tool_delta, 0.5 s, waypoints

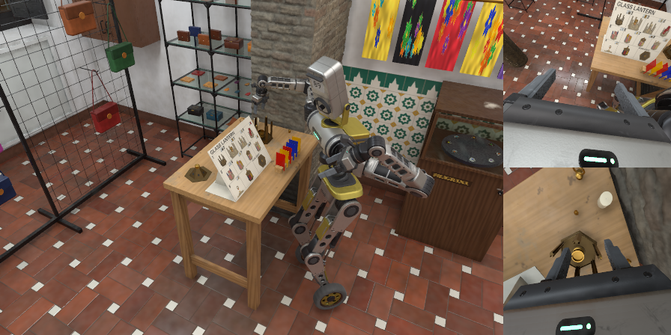R 42 1045 2044, -9 98 18, 67 -8 74, 62. L 282 816 1108, -73 63 26, 40 9 91, 110. Base. Camera 1223, 0 59 81, 100 1 0

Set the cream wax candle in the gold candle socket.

R535532537484507565500 L500500500
